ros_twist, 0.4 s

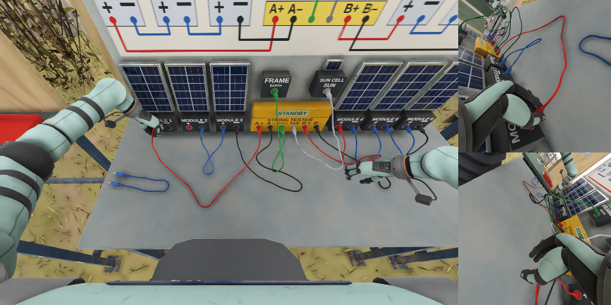R 350 -410 86, 13 -6 -99, 42 91 0, 26, tips 13 20 105, 18 58 105, 3 59 106. L 549 291 80, 12 21 -97, 0 98 21, 6, tips 12 -29 104, 19 -46 105, 4 -50 106. Base. Head 0 54. Camera 73 -1 632, 57 0 -82, 0 -100 0

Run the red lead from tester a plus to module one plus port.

right_twist: {linear: {x: -0.001, y: -0.001, z: 0.000}, angular: {x: 0.00, y: 0.00, z: 0.00}}
right_gripper: {position: 0.025}
right_thumb: {thumb_x: 0.000, thumb_y: 0.000, thumb_z: 0.000}
right_index: {index_x: 0.000, index_y: 0.000, index_z: 0.000}
right_middle: {middle_x: 0.000, middle_y: 0.000, middle_z: 0.000}
left_twist: {linear: {x: 0.013, y: 0.006, z: 0.004}, angular: {x: 0.00, y: 0.00, z: 0.00}}
left_gripper: {position: 0.000}
left_thumb: {thumb_x: 0.003, thumb_y: -0.009, thumb_z: -0.009}
left_index: {index_x: -0.002, index_y: 0.009, index_z: -0.005}
left_middle: {middle_x: 0.000, middle_y: 0.008, middle_z: -0.004}
cmd_vel: {linear: {x: 0.000, y: 0.000}, angular: {z: 0.000}}
head: {pan: 0.00, tilt: 0.00}
